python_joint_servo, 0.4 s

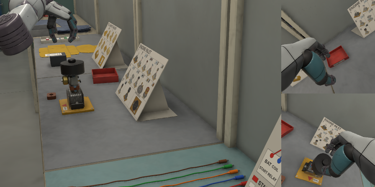R joints 130 42 -72 128 -108 101 -100, 609 -65 334, 0 0 -100, 100 0 0, 50, tips 21 23 153, 34 93 155, 9 94 154. L joints 93 74 -33 127 74 -94 44, 608 359 314, 0 0 -100, -100 0 0, 70, tips 21 -13 153, 34 -103 155, 9 -103 154. Torso joints 384. Base. Camera 664 -1849 628, 16 94 -31, 98 -18 -3
right.servo_j([2.263, 0.741, -1.253, 2.233, -1.878, 1.763, -1.739])
right.gripper.move(0.050)
right.move_thumb(0.021, 0.023, 0.153)
right.move_index(0.034, 0.093, 0.155)
right.move_middle(0.009, 0.094, 0.154)
left.servo_j([1.617, 1.286, -0.569, 2.218, 1.291, -1.633, 0.775])
left.gripper.move(0.070)
left.move_thumb(0.021, -0.013, 0.153)
left.move_index(0.034, -0.103, 0.155)
left.move_middle(0.009, -0.103, 0.154)
torso.move(0.384)
base.move(0.000, 0.000, 0.000)

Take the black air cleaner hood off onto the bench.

right.servo_j([2.263, 0.739, -1.253, 2.233, -1.878, 1.764, -1.737])
left.servo_j([1.616, 1.288, -0.568, 2.218, 1.292, -1.632, 0.775])
left.move_thumb(0.022, -0.012, 0.153)
base.move(0.020, -0.042, 0.063)
